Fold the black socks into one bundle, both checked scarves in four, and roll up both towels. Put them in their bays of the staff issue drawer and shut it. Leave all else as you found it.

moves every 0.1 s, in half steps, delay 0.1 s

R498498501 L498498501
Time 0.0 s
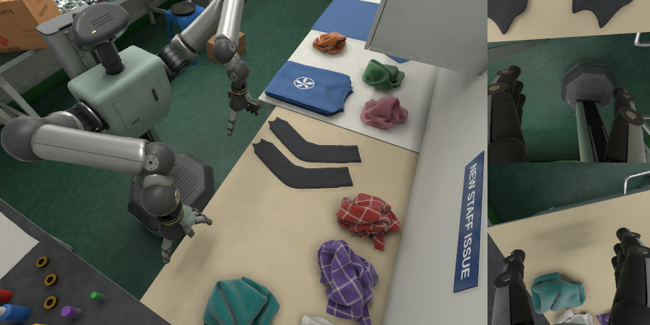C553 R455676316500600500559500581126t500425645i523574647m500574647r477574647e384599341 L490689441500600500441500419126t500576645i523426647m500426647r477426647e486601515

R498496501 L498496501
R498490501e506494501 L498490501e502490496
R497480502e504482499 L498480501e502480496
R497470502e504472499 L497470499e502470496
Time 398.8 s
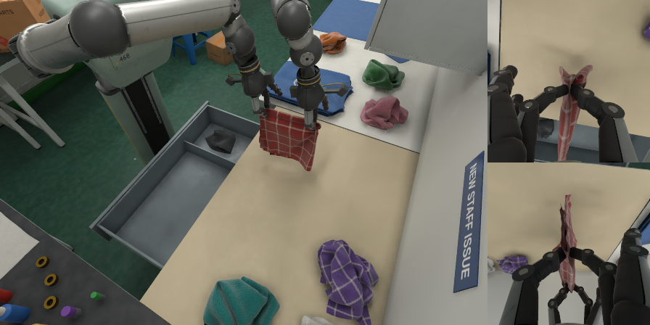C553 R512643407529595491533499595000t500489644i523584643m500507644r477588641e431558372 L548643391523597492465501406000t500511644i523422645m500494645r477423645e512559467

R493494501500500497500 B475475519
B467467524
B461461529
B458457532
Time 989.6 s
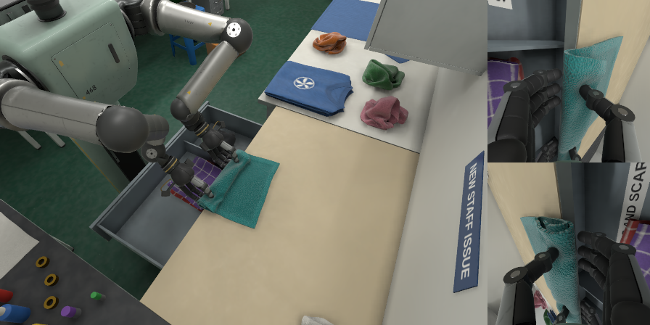C553 R460700361566568467441574534027t500476645i523521646m500521647r477520647e435595344 L481699398562571465563429468026t500524645i523481646m500480646r477481646e490603447

R501494497t500505500 L502494499t500484495i500508498m500508498r500508498
R501494497t500505500i500495500m500495500r500495500 L501494497t500476490i500512496m500512496r500513496
R502494499t500506500i500495500m500495500r500496500 L499494498i500511496m500511496
Rt500506498i500498499m500497499r500497499 L497496499t500482492i500509497m500509497r500509497
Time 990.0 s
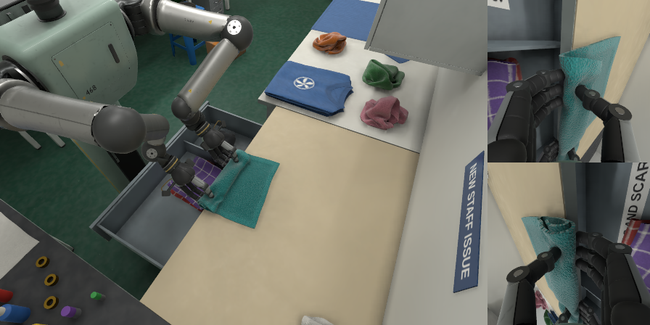C553 R461699361565568467441573534019t500480645i523517647m500517647r477516647e434594342 L482698398562571465563429468012t500515643i523487645m500486645r477487645e490602448

Rt500515494i500493497m500492497r500492497 L497498499m500509498r500507498
Rt500520491i500490497m500489496r500489496
Rt500516493i500492498m500491497r500492497 Li500505499
R497498499t500512495i500496499m500493498r500496499 Lt500485493
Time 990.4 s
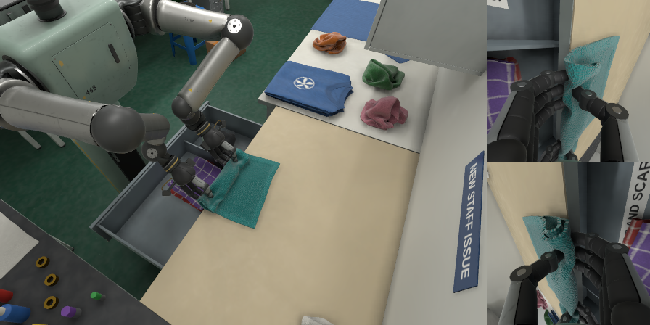C553 R461698361565568467441573534009t500487644i523511645m500513646r477510645e434593342 L482698398561571465563429468008t500513642i523492643m500487645r477492643e490601448

Rt500514494i500496499m500491498r500496499 Lt500484493i500505499m500510497
Rt500519490i500493497m500488496r500493497 Lt500483492i500506498r500505498
Rt500520490i500492497m500487496r500492497 Lr500506498
Rr500492497 Li500506498m500511497
Rt500520489 Lt500483492
Rm500487495 Li500506498r500506498
Rr500493497 Lt500482491m500511496
Li500506498r500507498
R498498501501500502500 L498496501
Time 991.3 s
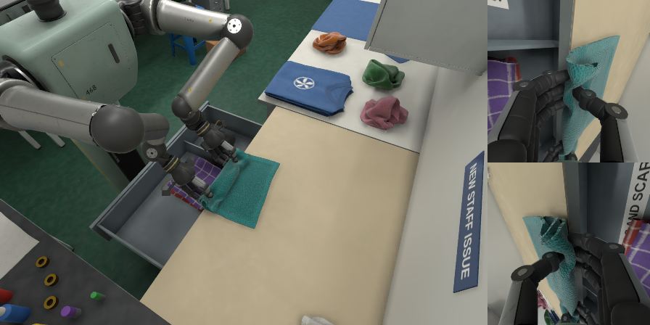C553 R461698360565568467441573534007t500488644i523508644m500513646r477507644e434593342 L482698398561571465563429468007t500513643i523493644m500488645r477493644e490601448

R500492500502500504500 L500492500501500502500
R501486497503500505500 L499488498502500504500t500481491i500506497m500512496
R500484500504500507500 L499486498502500504500
R502484499504500507500e490470478 L500486500500500504500
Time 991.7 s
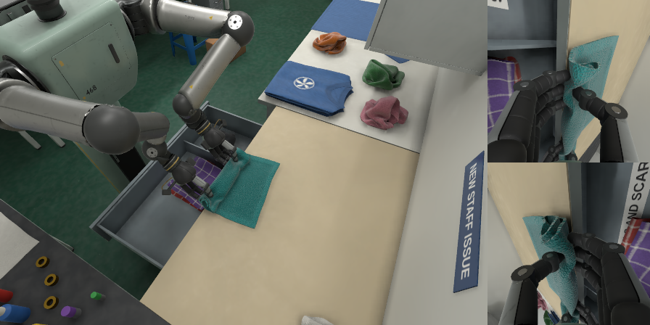C553 R462696360563571468438570535007t500488643i523507644m500513646r477507644e433590339 L482696397560572466564431467007t500512643i523494644m500488645r477493644e491599449

R502486499503500505500 L500486500500498504500i500506498r500507497
R502486499504500507500 L500486500504498507500
R501488497507500512500t500520490 L502488499507500512500i500507498
R503488496509500518500 L504488498508500516500i500507497
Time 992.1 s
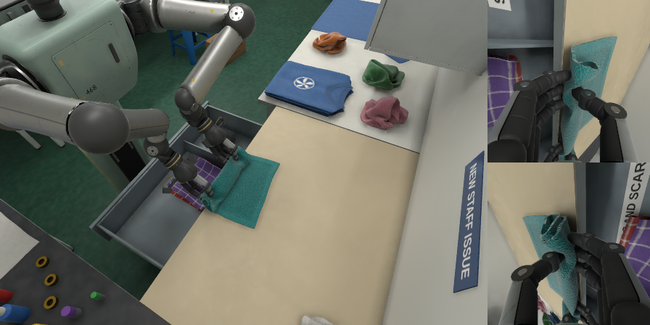C553 R462694360558576470434565537007t500488643i523507644m500513646r477507644e431585334 L483694397557576468568435466007t500512643i523494644m500487646r477493645e492595453

R504488495509500518500 L504488498509500518500
R504488495509500518500i500493497 L504488498509500518500r500508497
R504490495509500518500 L504488498509500518500t500481491
R504490495511498517500 L504488498509500518500m500514495e501478522
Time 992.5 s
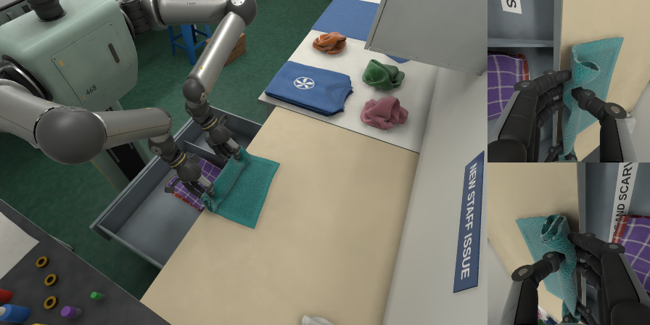C553 R463692360547585476426553541007t500489643i523508644m500514646r477507645e425579325 L484692397546585473575447462007t500512643i523494644m500487646r477493645e493590461

R504490495511498517500 L505488497509502518500i500507497e501480522
R504490495509500518500 L505490497508502519500r500509496e501486522
R507490496509500518500m500486495 L507492496509500520500
R507492496510500519500 L506492499510500519500i500508497
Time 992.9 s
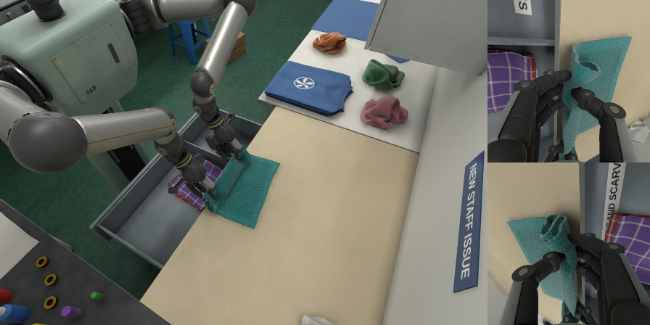C553 R465690359536592483420539544007t500489643i523508645m500514647r477507645e420575318 L485690396534592479581460457007t500511643i523494645m500486647r477493645e493585465

R506492494510500519500 L505492497510500519500
R505494493510500519500t500519490r500492496 L507492496510500519500t500482490
R505494493510500519500 L507492496510500519500
R508494494511500521500 L509492495511500521500
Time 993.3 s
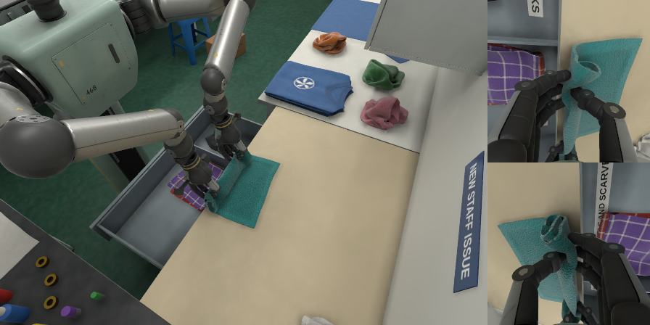C553 R466689358522597491415524547007t500490643i523508645m500514647r477507645e417574315 L486689395520597486586476455007t500510643i523494645m500486647r477493645e493584467

R508494494511500521500i500492497m500485494e501500502 L508494498511500521500m500516494
R508496494511500521500e506502506 L508494498510500519500t500482491
R508496494510500519500e509506509 L510494497510500519500
R508496494510498519500 L510496497510500519500
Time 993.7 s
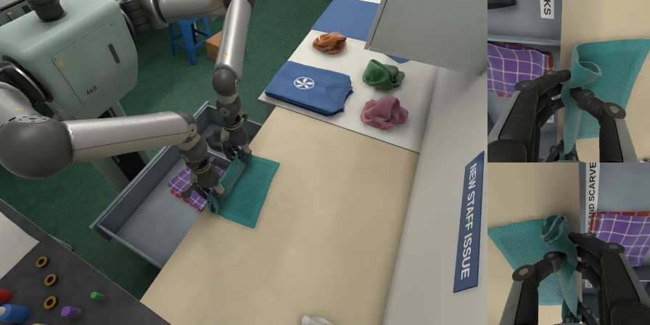C553 R468688357506600500412506548007t500490643i523508645m500515647r477508645e417574315 L488687395504600494588494453007t500510642i523493645m500486647r477492645e493583465

R510496493510498519500 L509496495510500519500
R510498493510500519500 L511496494512500518500
R510498493511500521500 L512496496513500520500
R508498494508500516500 L508496498508500516500
